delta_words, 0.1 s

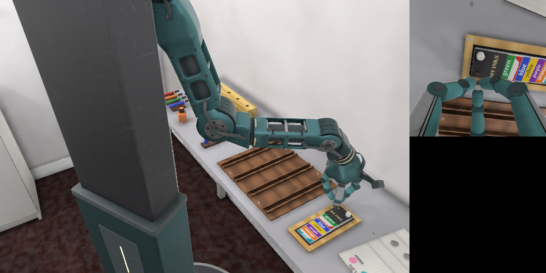R 333 710 662, 0 100 0, -99 0 -14, 9, tips 0 -12 152, 11 6 151, -11 6 151. Base. Camera 752, -3 58 81, 100 5 0

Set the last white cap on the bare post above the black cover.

R right 5 down 2 near 5 tipaway 0 close 9t500503499i496498498m504498498 B500500500
